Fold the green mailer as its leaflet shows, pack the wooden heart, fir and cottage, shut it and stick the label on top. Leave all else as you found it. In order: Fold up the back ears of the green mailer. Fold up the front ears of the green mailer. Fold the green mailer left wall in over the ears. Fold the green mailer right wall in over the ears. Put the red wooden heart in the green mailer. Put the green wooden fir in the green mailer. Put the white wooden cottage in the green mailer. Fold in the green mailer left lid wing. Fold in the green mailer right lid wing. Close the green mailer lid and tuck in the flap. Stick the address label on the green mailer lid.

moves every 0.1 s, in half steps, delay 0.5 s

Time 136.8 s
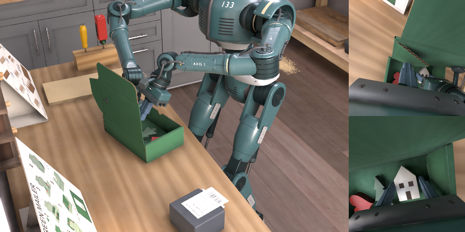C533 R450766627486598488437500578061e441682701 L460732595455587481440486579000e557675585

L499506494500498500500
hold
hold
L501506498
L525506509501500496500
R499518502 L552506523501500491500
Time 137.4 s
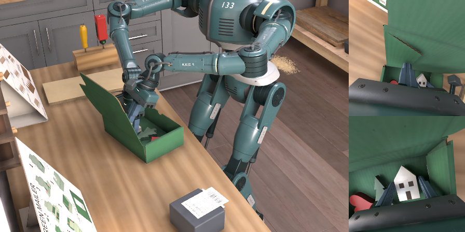C533 R450766627486598488437500578061e441682701 L455731592455587481441487579000e552675587

R499490502 L581506537503498488500
R499456502 L602506546504498483536e552482484
R498408499500500500500 L613508546499498480500e553480485
R498380503 L613518539494498479500e543488490
R482388524501500496500 L595550512495498482500
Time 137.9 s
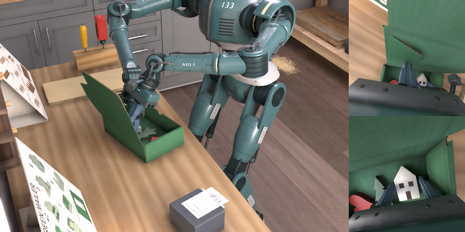C533 R450766627486598488437500578061e441682701 L459732594457588481440488579000e555675585

R461414551501498488460 L569580486
R439446577500498481460 L534604477
R428468591501498477460 L505610482
R423480595501500477460 L489592488e482542505
R417480586498500477461 L491564492e482522505
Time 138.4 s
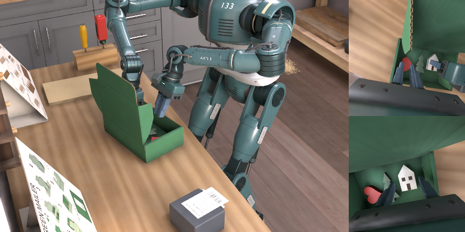C533 R449747628487598489437500578062e438670706 L484735605470593479438497578024e568673582

R404474547492500480500 L496530495e488510504
R391472505488500482500 L500510500500500500471e497504501
R403482458489498488500 Le500502500
R428496428492498494500
R470504425
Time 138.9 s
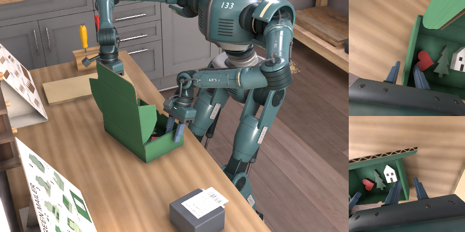C533 R432735650505599489437512577026e430669733 L489759600473594479437499578036e568684582

R511508443
R522506467 L500500500
R512502486
L500500500500500500497
hold
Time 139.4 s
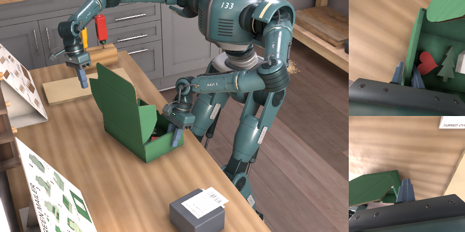C533 R408730644517596480439527575000e432673722 L489762600473594479437499578011e568685582

hold
hold
hold
R507502490501502498500
R514502486501504498500
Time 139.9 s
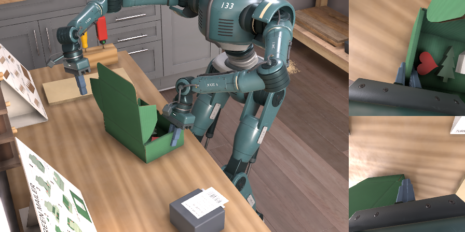C533 R411731638516597480439526575000e433673718 L489762600473594479437500578009e568685582

R522502500
R526500519
R536500533496500502500
R551500536491500503500e485482574
R556500528485502509500e488484573
R559498513482504512500
R563498496481504518500
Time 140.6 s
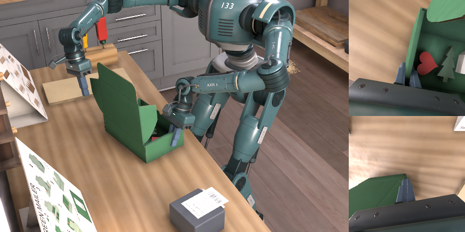C533 R415731637516597480440526576000e432673720 L489762600473594479437500578009e568685582

R564500483481504521500
R558500466482504527500
R550500454485504531500
R536500442488504528500
R521500435496504524500
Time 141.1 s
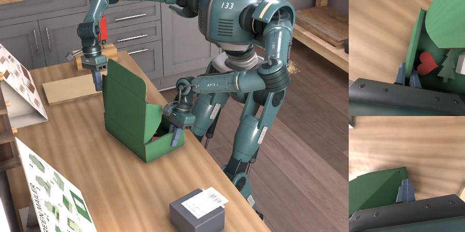C533 R427731644508595469440529574000e429670737 L489762600473594479438500578009e568685582

R505500427503504521500 L496500502502500501500
R489502423505504518500
R469502427504504512500
R460502440
R470500466
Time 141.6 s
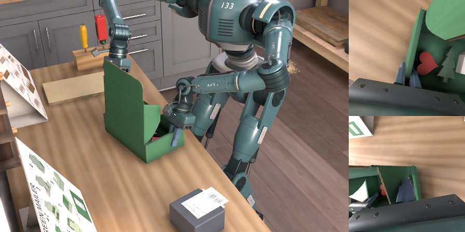C533 R440731633483589457436523573000e431666726 L490762599474594478437500578009e568685582

hold
R497500498
hold
hold
hold
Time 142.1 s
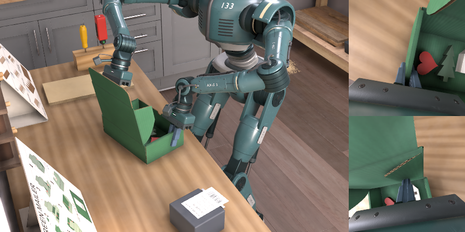C533 R435731616472588461436514576000e436667710 L489762599474594478436500577009e568685582

hold
R501502503502500501500
R518502524506500499500
R540500548508502496500e492478526 L502502501501504503521
R563498575510504492500
R572492586511512491540 L500498500500502500526
R562470562506532487540 L502482501500502500500
R543444526497554486540 L506462502
